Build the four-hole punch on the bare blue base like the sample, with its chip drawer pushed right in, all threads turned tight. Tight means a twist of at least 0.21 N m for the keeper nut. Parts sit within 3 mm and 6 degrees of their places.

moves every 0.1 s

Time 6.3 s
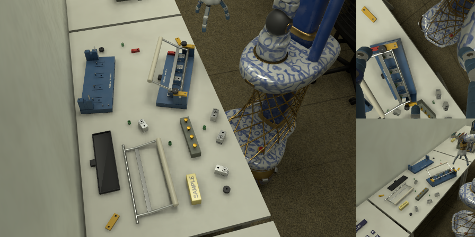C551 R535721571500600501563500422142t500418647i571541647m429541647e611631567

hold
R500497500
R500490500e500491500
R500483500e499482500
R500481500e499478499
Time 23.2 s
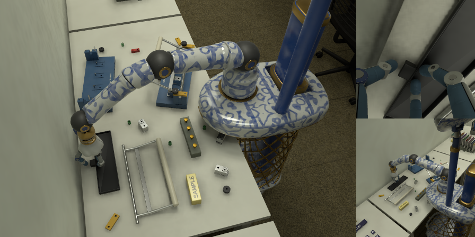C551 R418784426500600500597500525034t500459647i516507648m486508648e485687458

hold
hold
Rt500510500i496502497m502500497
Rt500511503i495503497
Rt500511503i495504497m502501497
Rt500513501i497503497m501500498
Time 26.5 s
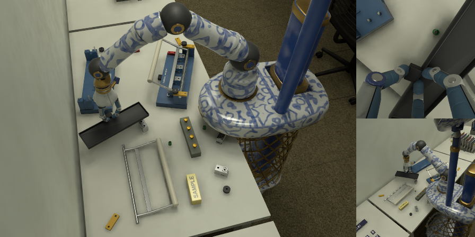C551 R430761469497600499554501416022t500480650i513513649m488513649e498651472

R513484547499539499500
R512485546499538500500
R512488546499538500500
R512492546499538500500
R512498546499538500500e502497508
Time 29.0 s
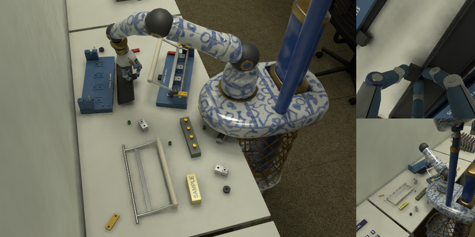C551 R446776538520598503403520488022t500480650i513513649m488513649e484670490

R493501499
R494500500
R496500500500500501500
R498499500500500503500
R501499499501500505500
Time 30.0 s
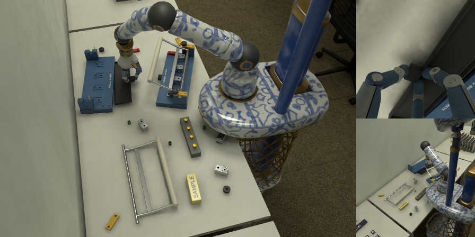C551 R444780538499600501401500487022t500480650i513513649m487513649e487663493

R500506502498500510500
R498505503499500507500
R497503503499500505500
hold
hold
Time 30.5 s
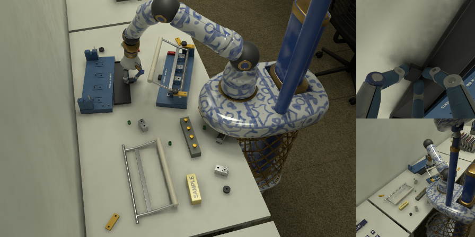C551 R443782539487599499402487487022t500480650i513513649m488514649e489661499

hold
R496500501
R492500501499501500500
R487500498499503500500e494509494
R484500495500504500500
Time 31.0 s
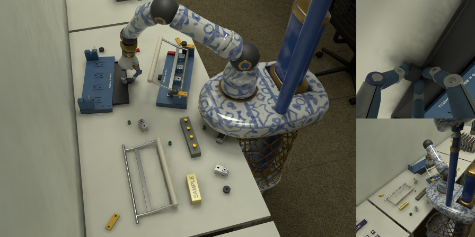C551 R439782539488599498401488489022t500480650i514513649m488514649e488663498

R482499495500503500500
R483499496500502501500
R490500498
R497500499
hold
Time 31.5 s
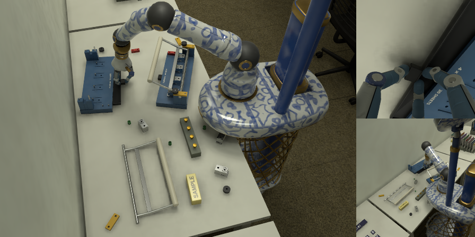C551 R433782537487599499401487492022t500480650i513513649m488514649e486667496

hold
Rt500487499i503491497m494490498
Rt500491497i507489497m490490498
Rt500491496i508489497m488491498
Rt500492495i504491496m492493497
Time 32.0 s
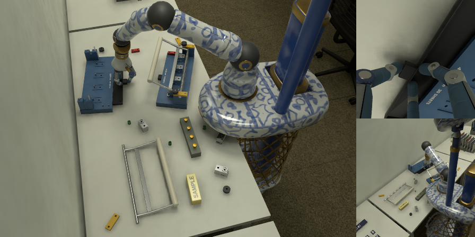C551 R433782537487599499401487492033t500467647i519504646m479505647e486666496

Rt500489497i498495497m500496497
Rt500482499i492501498m510500497
R500500500500500499500t500484501i492507501m510505500
Rt500497502i496507502m507505501
Rt500506502m502503502
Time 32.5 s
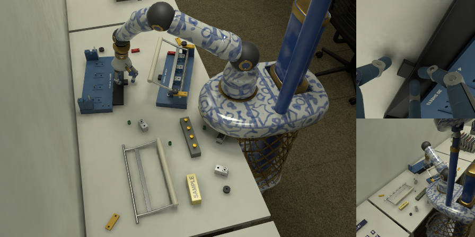C551 R433782537488599499401488492036t500450646i512507646m487507646e486667496

Rt500509501i501502501m500502501
Rt500506500
hold
R500499500500500499500
R498496499501500493500
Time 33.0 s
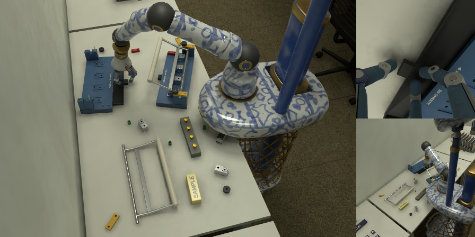C551 R433782537490599499401490492032t500458647i513508646m487508646e485667495

R496493498501500488500
R498491498501500491500
R502489500501500496500
R512492501
R522497501
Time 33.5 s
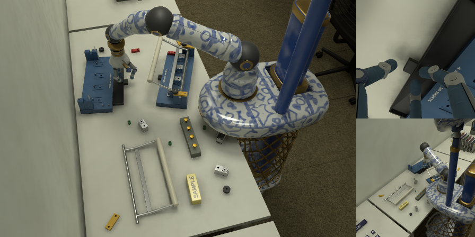C551 R436778537501600501400501492032t500458647i513508646m487508646e484669492

R526500502
R525503502
R516508502
R507513501
R501514500e495509500
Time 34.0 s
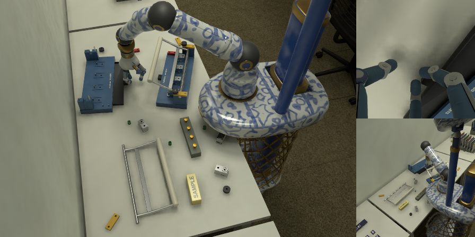C551 R445782537501600500400501492032t500458647i513508646m487508646e487664493

R496510499e495509499
R490505499e495510499
R485502499e495510499
R483501498i500500501m500501501e495510499
R483500498i500501501m500502502e495510500
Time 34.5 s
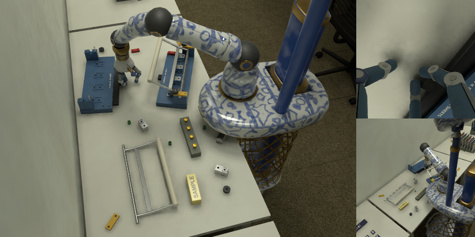C551 R438784537501600500400501492033t500458647i514507647m486507647e484670492

R483500499m500503502e496510500
R483500499m501502501e496510501
R487500499m501501500e497508501
R491500500m502500498e498505501
Rm502499497e499503500
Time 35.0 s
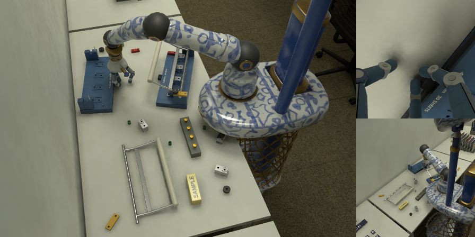C551 R431784536501600500400501492032t500458647i514507647m487507647e482675493

R498500500i499501499m501500497
Ri498502499m500502498
Ri498504499m500503500
Ri498506500m499505502
Ri498507501m500506504
R499499500i498508501m502506503
R501496500
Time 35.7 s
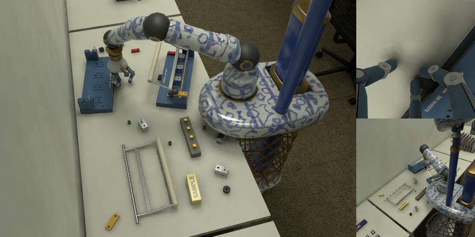C551 R431784536501600500400501492033t500458647i514508647m486508647e482675493

R504493501
R503485505
R500476509i500496499m500496498
R499475513i501492499
R498478515i501494500
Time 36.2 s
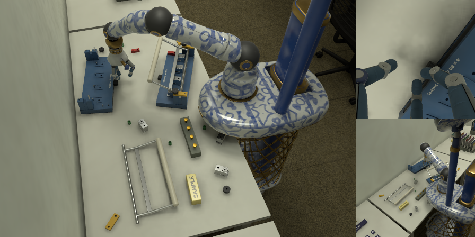C551 R432775540501600501400501492032t500458647i513509647m488508647e484670494

R498487510i500499500m499499500
hold
R500499500
hold
hold
B499494500
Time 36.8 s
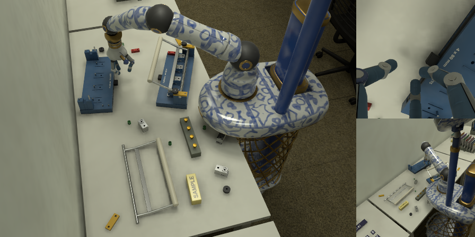C551 R431772543501600500400501492032t500458647i513508647m487507647e485669495

B498485500
B496475500
B495466500
B494460500
B493458500
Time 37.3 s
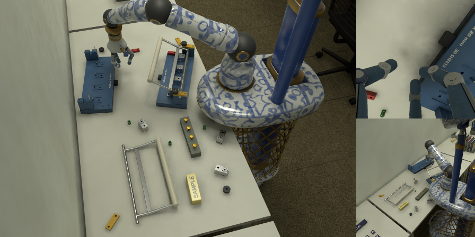C551 R430772558501600501400501492032t500458647i513508647m487507647e483669510

B493458499
B494459499
B495465500
B496473500
B497483500
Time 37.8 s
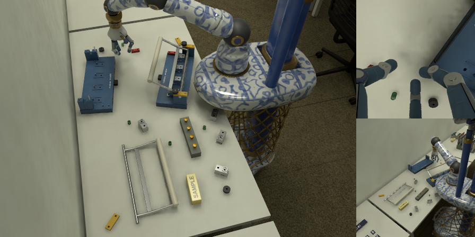C551 R428772579501600500400501492032t500458647i513508647m487507647e481669531

hold
hold
hold
hold
hold
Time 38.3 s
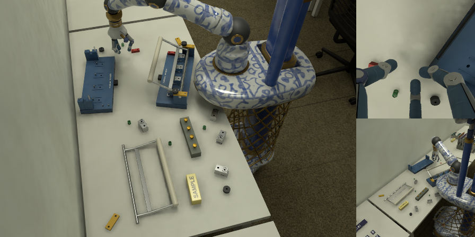C551 R428772580501600500400501492032t500458647i513508647m487507647e481669533

hold
hold
R505498505500483500500
R511496509500466500500
R513497512500459500500
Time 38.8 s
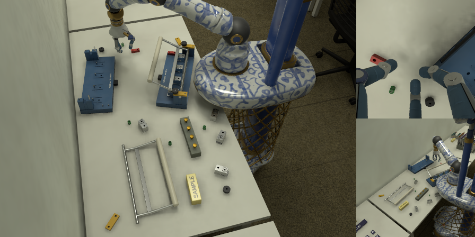C551 R430771582501600501405501467032t500458647i513508647m487507647e482666535

R513499512500457500500
R513500511500457500500
R515500511500456500500e508491516
R514500512500456500500e509492516
R513501512500456500500e510492518
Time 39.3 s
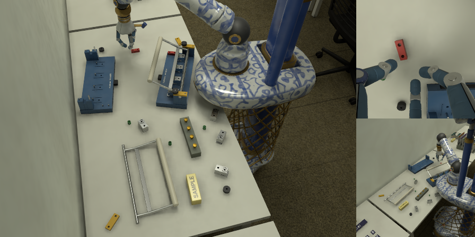C551 R438771589500600501461501408032t500458647i513508647m487507647e488660545

R513503511500460500500e509494517
R511506509500465500500e507497516
R509511507500472500500e504501514
R506513505500480500500
R503509503500489500500
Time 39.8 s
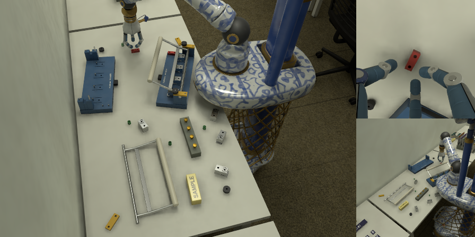C551 R443775593500600500518500402032t500458647i513508647m487507647e491660553

hold
hold
hold
R502511499
R503521499500501500500
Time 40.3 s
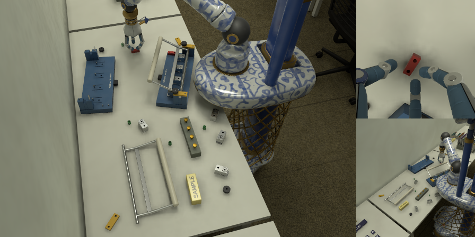C551 R444780593500600500524500403032t500458647i513508647m487507647e490661554

R502520500
R501514501
R500507501
R500502501
hold
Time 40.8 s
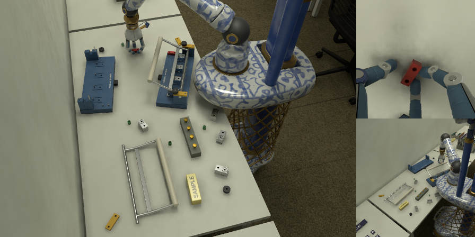C551 R444785594500600500523500403032t500458647i513508647m487507647e488665556

hold
Rt500511500
Rt500511503
Rt500511503
Rt500513501
